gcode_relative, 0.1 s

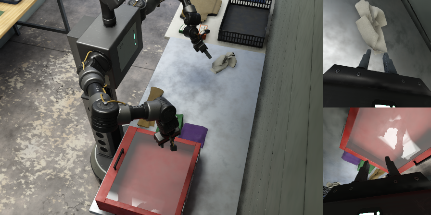R 476 -360 241, -9 17 -98, -61 -79 -8, 46. L 457 444 99, 57 10 -81, 54 -80 28, 35. Base. Camera 798 -1168 1545, -25 59 -77, 93 36 -3

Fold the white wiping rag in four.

T2 G91 G1 X-0.8 Y6.3 Z-0.7 A-2.8 B-1.0 C2.2 S35.2
